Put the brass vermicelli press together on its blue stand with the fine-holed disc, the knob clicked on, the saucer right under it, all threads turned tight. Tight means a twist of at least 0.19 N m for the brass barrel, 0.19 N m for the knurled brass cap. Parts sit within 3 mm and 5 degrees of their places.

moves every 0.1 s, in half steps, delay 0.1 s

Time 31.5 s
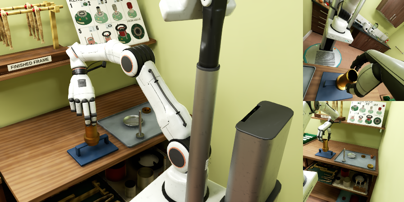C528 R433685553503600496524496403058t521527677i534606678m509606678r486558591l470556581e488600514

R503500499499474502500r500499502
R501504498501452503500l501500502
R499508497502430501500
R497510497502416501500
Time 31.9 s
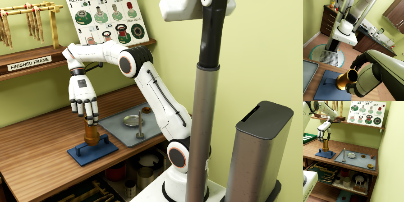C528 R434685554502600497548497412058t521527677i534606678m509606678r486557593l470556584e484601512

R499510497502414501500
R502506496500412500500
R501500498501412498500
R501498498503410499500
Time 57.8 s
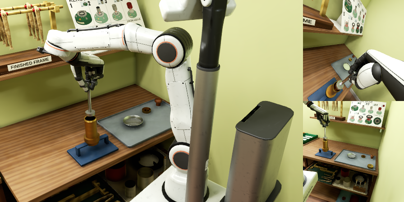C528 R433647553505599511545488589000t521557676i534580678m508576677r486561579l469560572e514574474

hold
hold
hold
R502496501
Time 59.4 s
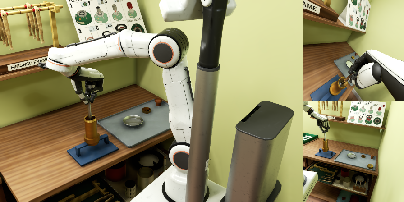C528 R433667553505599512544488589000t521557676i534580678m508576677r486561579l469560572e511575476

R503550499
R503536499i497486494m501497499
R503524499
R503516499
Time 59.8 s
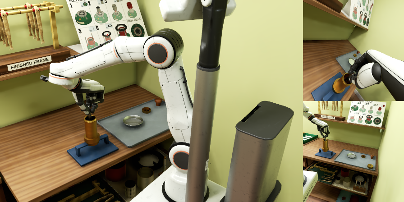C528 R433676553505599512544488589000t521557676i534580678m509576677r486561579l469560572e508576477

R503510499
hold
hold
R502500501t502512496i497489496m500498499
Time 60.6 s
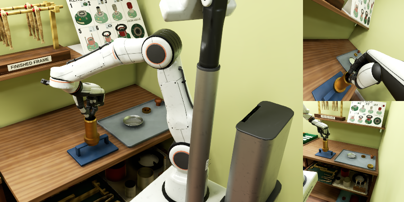C528 R433678553504599512544488589003t521555676i535582678m509577677r486561579l469560572e507576477

Rt500498499i500502499m500503500
Rt500494500i499505500m500507501r500499502l500499502
Rt500491500i499508499m500511500l500500504
Ri499506500m500511501r500497508l500498505
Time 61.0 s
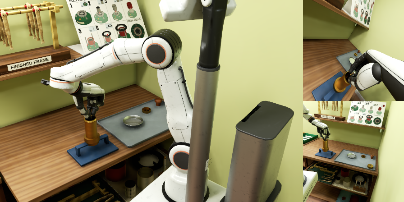C528 R433678553504599512544488589016t521549676i534587678m509585677r486560581l468559574e507576477

Ri500501500r500498505l501497508
Rm500500501r500498509
Rt500499501r500499507l501500504
R502494501r500499506l501500502
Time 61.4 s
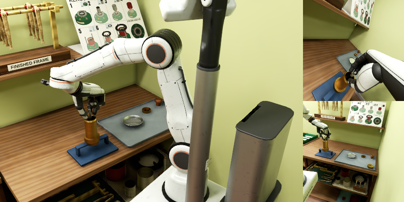C528 R433678553504599512544488589023t521545676i534588678m509589678r486557591l469556582e507576477

R502480501l501500502
R504462500
R520444504499504502500l500499501
R540436509500510504500t500498500i500502500m500502500
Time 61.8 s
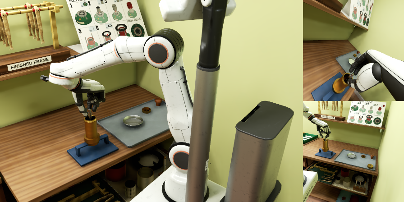C528 R435671553504599512545488588023t521544677i534588678m509589678r486557594l470556584e511575476

R567446522503516512500t500492500i500508500m500508500
R590466534507522520500t500487500i500513500m500513500
R600488545511526524500t500484500i500516500m500516500
R600504552513528525500t500486500i500514500m500514500
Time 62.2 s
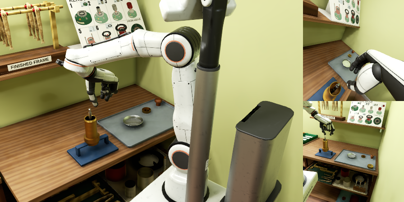C528 R451663560492598516559491580048t521532677i534601678m509602678r486557594l469555584e526572471

R594518556513528521500
R587526557511528516500
R579534558506528507500
R578538562504528502500
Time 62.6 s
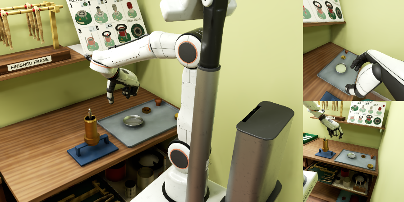C528 R470668572484595525575495566065t521523677i534610678m509610678r486557594l469555584e531572468

R576540566502530501500
R574542565502530501500
R573542564502528501500
R573544564503528499500
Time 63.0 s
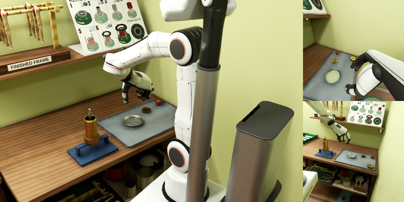C528 R486677586487595528587497549065t521523677i534610678m509610678r486557594l469555584e525573476

R574544565502528501500
R573546564502528501500
R573542564502528501500
R574542565502528501500
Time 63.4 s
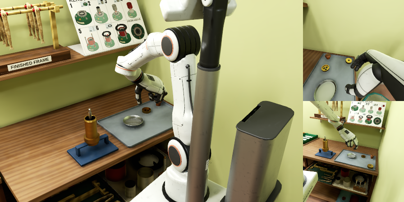C528 R502686600492595530595498530066t521523677i534610678m509610678r486557594l469555584e520576488

R575540563502528501500
R575540563500528500500
R574538565490528498500
R576538566479526498500
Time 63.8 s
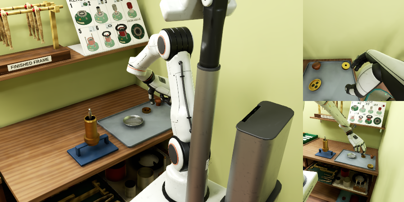C528 R519695613497596528600500509066t521523677i534610678m509610678r486557594l469555584e518582505

R576540566471524496500
R576540561469524495500
R568546553473520497500
R559550545478514499500
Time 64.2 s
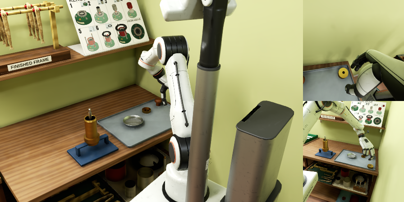C528 R535704626502600505600498492066t521523677i534610678m509610678r486557594l469555584e519598528

R544546530487508499500
R526534516496504498500
R511518505
hold
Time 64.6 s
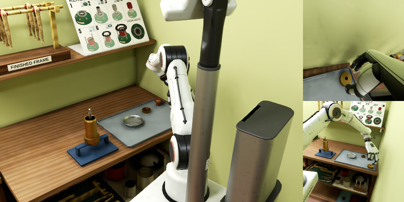C528 R541712630502600498599498487066t521523677i534610678m509610678r486557594l469555584e521607537

R501498498
hold
R499498497500500500500
R499498497
R499508497
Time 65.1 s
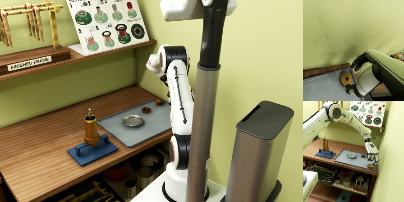C528 R541712630502600499599497488066t521523677i534610678m509610678r486557594l469555584e521607537

R499528497
R498542495
R500540496
R499530497500500500500t501505500i500495500m500494500
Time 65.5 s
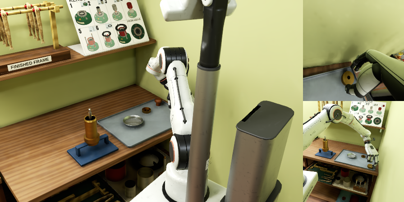C528 R541719630502600498599497488066t521523677i534610678m509610678r486557594l469555584e521610539

R498520499
R496512498t500503500i500499500m500499500
R499504497t500507499i500499500m500499499r500500499
Rt501512498i499496499m500496498r500500496l501501497
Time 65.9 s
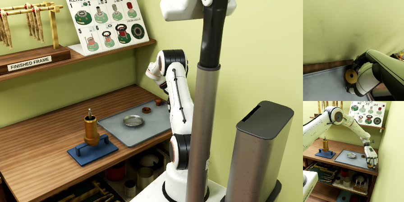C528 R541724630502600498599497488058t521528677i534607678m509607678r486557594l469555584e520612540

Rt501518497i499492499m500492498l501501496
Rt501519496i499491498m500491498r500500496
Rt501519496i499490499m500491498r500500496l501501496
Rm500490498r500500496
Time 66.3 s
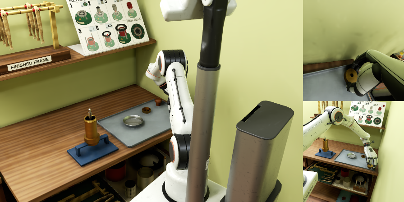C528 R541724630502600498599497488052t522532676i534606678m509605677r486557589l470556580e520612540

Ri499489499r500501496l501501497
Rr499501496l500501497
hold
Rt501519496i499490498r499501496l500501497
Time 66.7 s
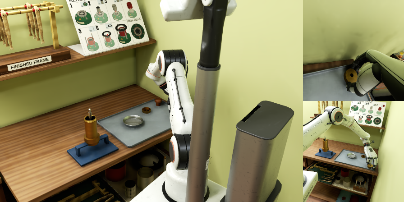C528 R541724630502600498599497488052t521532676i534605678m509605678r486558584l470558576e520612540

hold
Rr500502497l500501497
R500496496
hold
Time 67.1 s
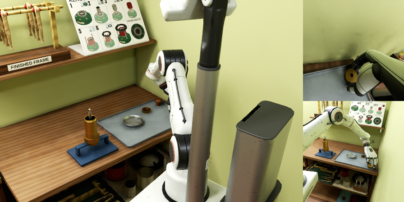C528 R541724630502600498599497488052t521532676i534605678m509605678r486559580l469559572e520612540

R499494497r499502499
hold
hold
R499482497
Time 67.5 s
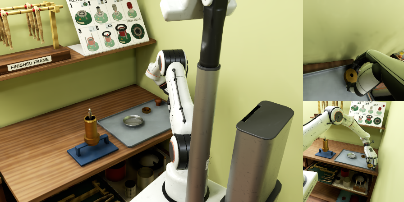C528 R541723630502600498599497488052t521532676i534605678m509605678r485561579l469559572e520612540

R498468495500498500500
R481458483500490500500
R464460472500482500500
R455466468500480500500
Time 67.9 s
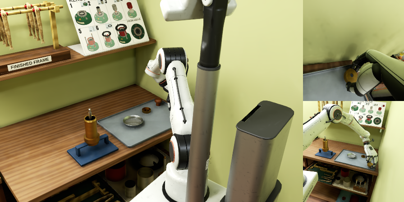C528 R538717628502600498600498493052t521532676i534605678m509605678r485561579l469559572e519605535

R461476470500482500500
R477486482
hold
R501498498
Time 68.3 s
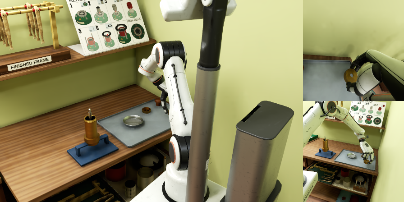C528 R531713623503600499600497503052t521532676i534605678m509605678r485561579l469559572e517600530

hold
R497496497500498500500
R484488487500490500500
R465478474500482500500
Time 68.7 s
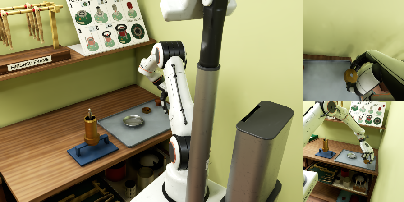C528 R531713623503600498600498504052t521532676i534605678m509605678r485561579l469559572e517599529

R443464460500472500500
R428454449500464500500
R423444445500462500500
R423442445500462500500
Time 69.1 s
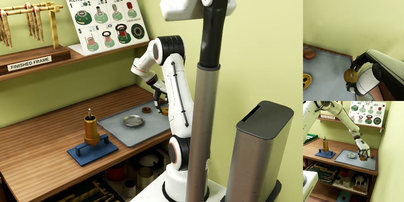C528 R518705614503600499596497527052t521532676i534605678m509605678r485561579l469559572e514588515

R425440446499462502500
R429438448499464502500
R428436449499462502500
R426434449497460501500
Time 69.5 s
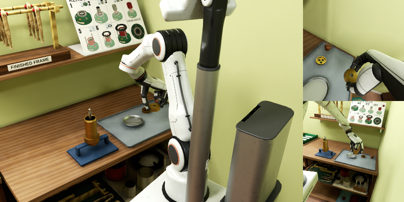C528 R501693603503600501585497553052t521532676i534605678m509605678r485561579l469559572e516579498

R428434449497460501500
R428434449499460502500
R429434448499458502500
R429436448497458501500
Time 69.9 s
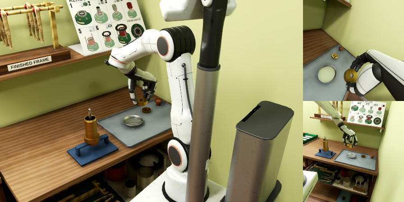C528 R485679593503600501564497577052t521532676i534605678m509605678r485561579l469559572e520574484

R429440448497456503500
R427444447498454504500
R425448442499452502500
R424458439499450502500
